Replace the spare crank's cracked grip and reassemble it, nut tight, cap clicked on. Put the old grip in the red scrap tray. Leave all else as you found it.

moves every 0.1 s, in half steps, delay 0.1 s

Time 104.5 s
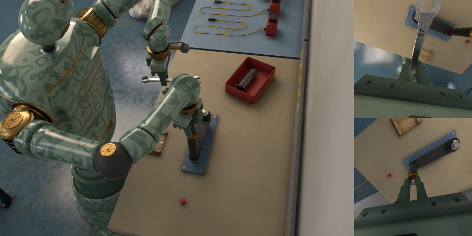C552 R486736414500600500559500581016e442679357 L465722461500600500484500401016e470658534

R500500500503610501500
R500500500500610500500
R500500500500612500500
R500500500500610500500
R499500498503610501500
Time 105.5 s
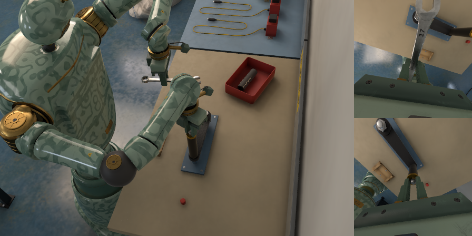C552 R486736414500600500579500439016e442689358 L465722461500600500484500401016e470658534

R497500499500500500510
R497500499500500500509
R498500501500492500500
R498498501498456501500
R500498500498418501500
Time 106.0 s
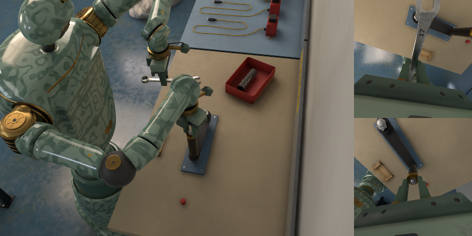C552 R486736413500600500582500443025e442689357 L465722461500600500484500401016e470658533

R500498500500400500500
R498498501502398499500
R498498501499396498500e499486498
R500500500499396498500
R500500500500396500500
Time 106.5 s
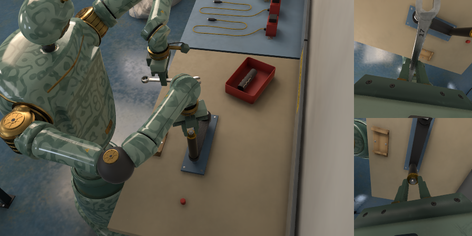C552 R486736413500600500595500530025e442684357 L465722461500600500484500401016e470658533

R500498500500396500500
R498498501499396498500
R498498501499396498500
R498498501500396500500
R500498500500396500500
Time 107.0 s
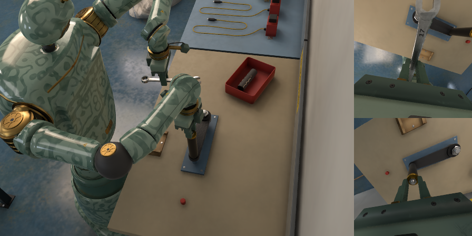C552 R486736414500600500531500595025e442679357 L465722461500600500484500401016e470658534

R500500500500396500500
R500498500499396498500
R498498501499396498500
R497498499500396500500
R498500501500394500500
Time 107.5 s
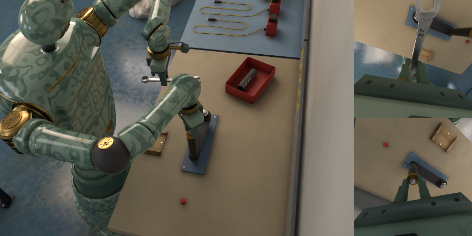C552 R486736414500600500441500581025e441674358 L465722461500600500484500401016e470658534

R500500500500394500500
R498498501500396500500
R498498501499396498500
R500498500499394498500
R500498500500404500500
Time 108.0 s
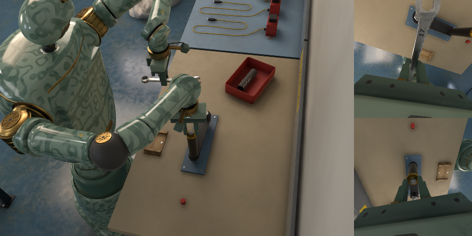C552 R486736414500600500400500498025e441670359 L465722461500600500484500401016e470658534

R498498501500440500500
R497500499500476500500
R499500498
R500498500500500500475
hold
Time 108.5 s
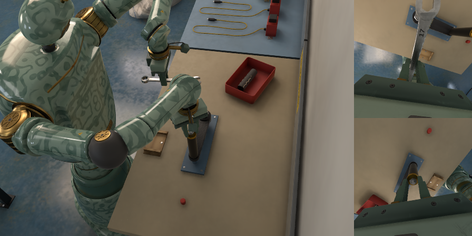C552 R486736413500600500408500462025e441669359 L465722461500600500484500401016e470658534

hold
hold
R500498500500508500500
R500498500500544500500
R500498500500584500500
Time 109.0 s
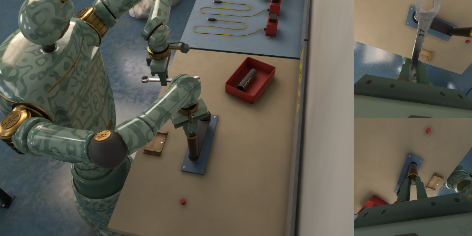C552 R486736413500600500406500467016e441669359 L465722461500600500484500401016e470658533

R500500500500604500500e503520497
R501500502500608500500
R501500502502608499500
R501500502502608499500
R500500500502608499500
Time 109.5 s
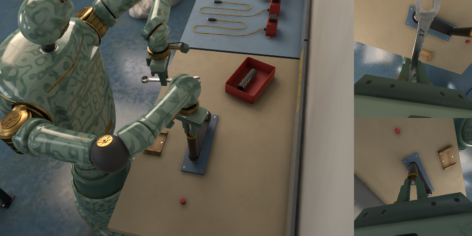C552 R486736413500600500418500557016e441673358 L465722461500600500484500401016e470658534

R500500500500608500500
R500500500500608500500
R501500502500608500500
R500500500502608499500
R500500500502610499500
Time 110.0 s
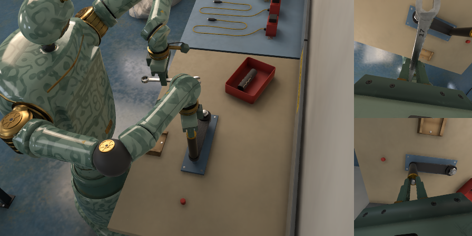C552 R486736413500600499501501600016e442676358 L465722461500600500484500401016e470658534

R500500500503608501500
R500500500503608501500
R500500500500608500500
R500500500500610500500
R500500500500608500500e503528501
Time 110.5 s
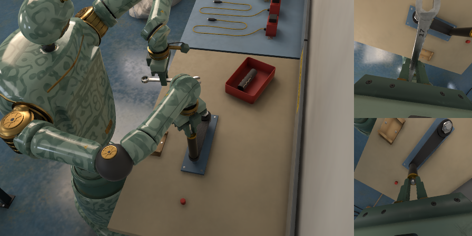C552 R486736413500600500585500553016e442681357 L465722461500600500484500401016e470658534

R500500500501608502500
R500500500503608501500
R498500501502600499500
R498500501500564500500
R498500501500526500500
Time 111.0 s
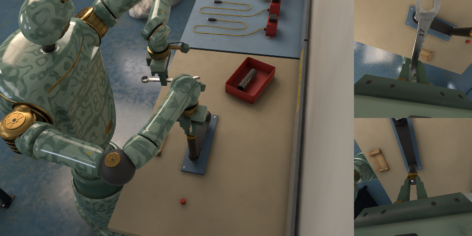C552 R486736413500600500593500464016e442687357 L465722461500600500484500401016e470658534

hold
hold
R498500501500502500520
hold
hold
R500498500
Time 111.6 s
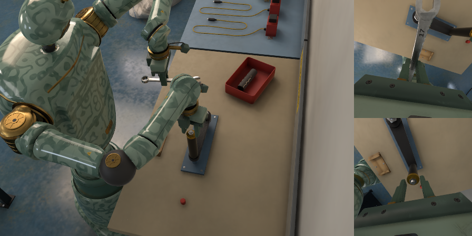C552 R486736414500600500592500460036e442688357 L465722461500600500484500401016e470658534

L498498494
L494498466
R498494496 L492498432
R493476479 L491498409
R484460457 L489498401499500498500
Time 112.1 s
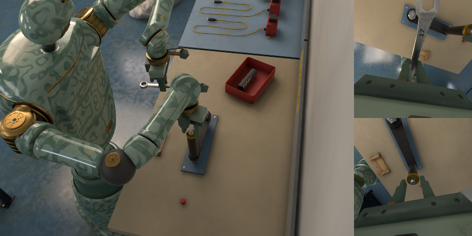C552 R486735413500600500592500460036e442687357 L464722452500600500484500401016e472657526

R476472430 L490498411
R471498408 L491498430
R467518399 L494498459
R467526399500500500503
R471542408
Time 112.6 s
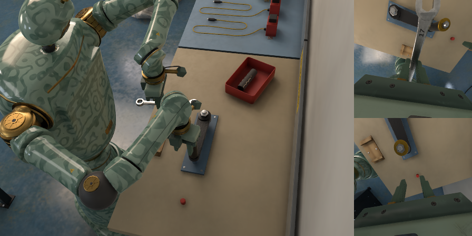C552 R479733392500600500592500460037e432685341 L462722435500600500484500401016e474655506

R474562422 L499498503
R479584439
R488596460498500501505
R494602481
R497604493
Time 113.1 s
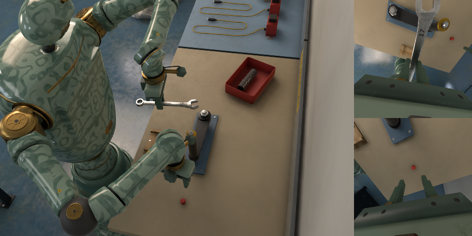C552 R474753376500600500592500460044e420695329 L462722435500600500484500401016e474655506

R497594499
R500574500
R501540502
R501512502500500500503
hold
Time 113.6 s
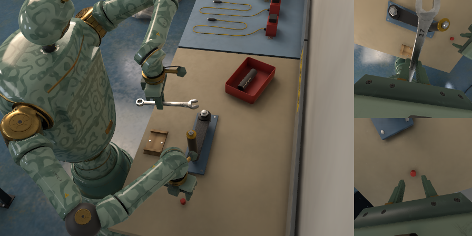C552 R474772375500600500592500460044e418706331 L462722435500600500484500401016e474655506

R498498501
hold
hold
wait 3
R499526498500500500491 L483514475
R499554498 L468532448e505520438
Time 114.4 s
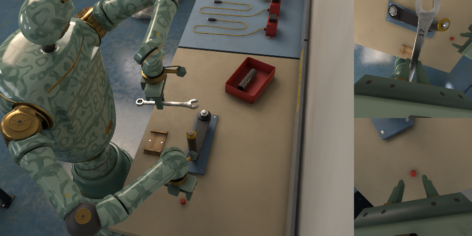C552 R474772375500600500592500460047e418706331 L462722434500600500484500401016e474655506

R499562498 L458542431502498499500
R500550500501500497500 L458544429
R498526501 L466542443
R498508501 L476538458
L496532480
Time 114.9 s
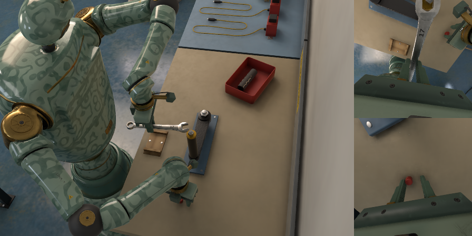C552 R473784375500600500592500460038e418713333 L452733418500600501485501401016e473660486

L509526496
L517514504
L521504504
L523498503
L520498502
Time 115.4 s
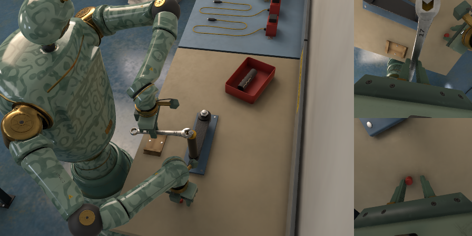C552 R473784375500600500592500460038e417713333 L455738417500600500485500401016e474664485

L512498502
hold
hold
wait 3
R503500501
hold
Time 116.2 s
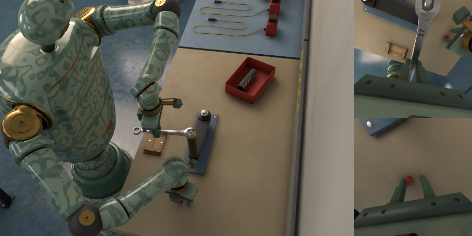C552 R473784375501600500592500460038e417713333 L457738418500600501485500401016e474665486

hold
hold
R492500508 L505498507499508498500
R485500511 L507498517499518498500
R488500507 L509498527499528498500
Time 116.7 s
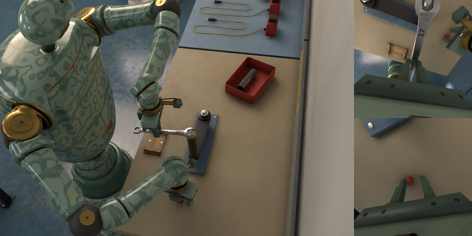C552 R473784376501600500592500460038e418713333 L457738418500600500482500402016e474665486

R494500502500500500462 L512498534500534500500
R500500500 L515498537500538500500
L518500538501540497500
L520500537501540497500
L521498535502540499500e509522537
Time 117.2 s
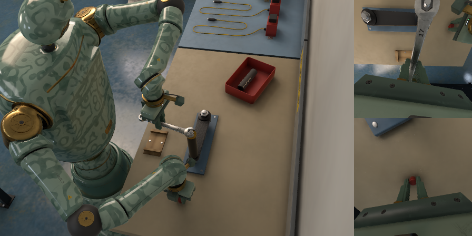C552 R472784377501600500592500460017e417713333 L460738427500600500452500412016e477668495

L524498533502540499500
L527500534502540499500
L531500533502540499500
L532500530502540499500
L533500528502540499500
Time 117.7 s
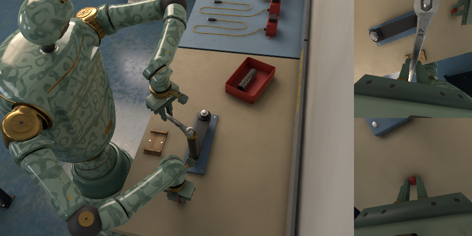C552 R472784376501600500592500460017e417713333 L466738435500600500425500434016e479673505

L537500526499542498500
L538500525499542498500
L540500523501542497500
L543502521503542497500
L544502519501542497500
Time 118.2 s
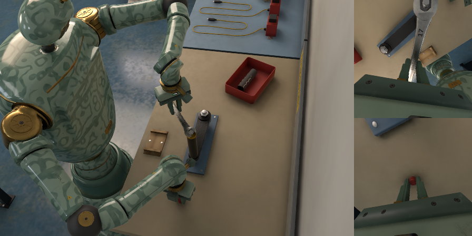C552 R472784376501600500592500460017e417713333 L474738440499600499407499463017e479678512

L545502516501544497500
L547502513501542497500
L549502510501544497500
L551502507501544497500
R503500501 L551502503500544496500
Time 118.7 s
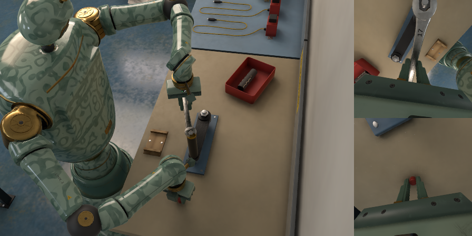C552 R471784377501600500592499460017e417713333 L483738443498600500400498497017e479683515

L550502501500542496500
L545502499500536496500
L538502497500528496500
L527502498500518496500
hold
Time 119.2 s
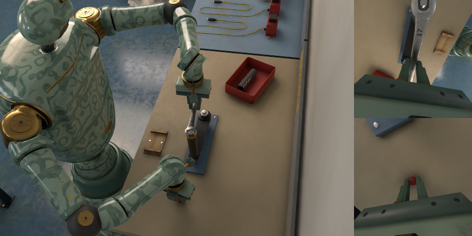C552 R471784377501600500592499460017e417713333 L490738442498600500403498524017e480686514

hold
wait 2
R504502498
R506504498
hold
hold
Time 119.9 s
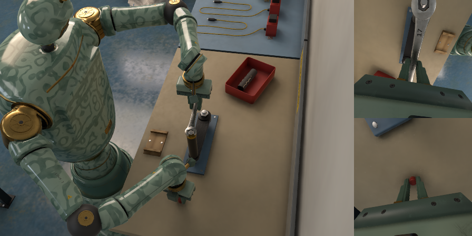C552 R472784376501600500592500460017e417713333 L491738442498600500403498525017e480686513

hold
R502468499 L507500501500498496500
R502432499 L501500502500492496500
R502404499 L494500502500490496500e499504507
R499392503 L492500506501490497500
R498382501 L489500526
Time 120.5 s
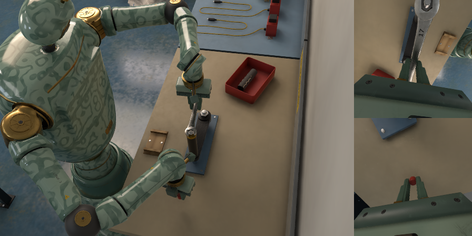C552 R472773376501600500592499460017e417707331 L491738442500600500402500520016e480686514

R498380501 L489498546
R501380508 L482498557
R504384520 L469496556
R514400544 L440498548
R524420568 L414504538501500502500
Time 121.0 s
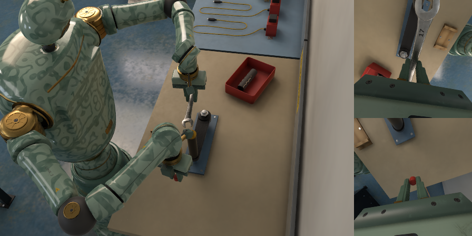C552 R473742378501600500592499460017e420691329 L487738453501600500402501517016e478686525

R533446590 L408526512501504502500
R536466604 L410548485501506502500
R540478607500500500500 L417564467501508502500
R538484603 L422570458500508500500e510556446
R529502581 L426572457498508501500
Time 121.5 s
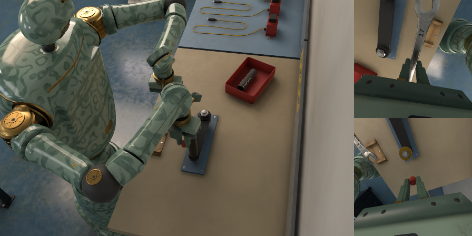C552 R482728401500600500592500460017e436683347 L464747455501600501402500521016e478690525

R517518551 L431574459498508501500
R508518525 L448588467500506500500
L468598481
L486592493
R500500500 L496578500
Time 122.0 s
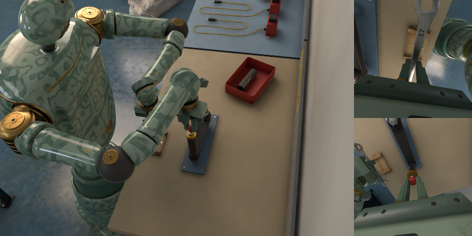C552 R487730413500600500592500460017e442684358 L449769446500600501403500526016e477707512

R500500500 L501558502
L501540502
L500520500
hold
hold
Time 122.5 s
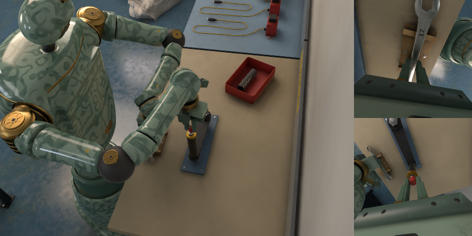C552 R487730413501600500592500460017e442684358 L449783446500600500403500526016e473717513

hold
hold
R496498502
R494496502
hold
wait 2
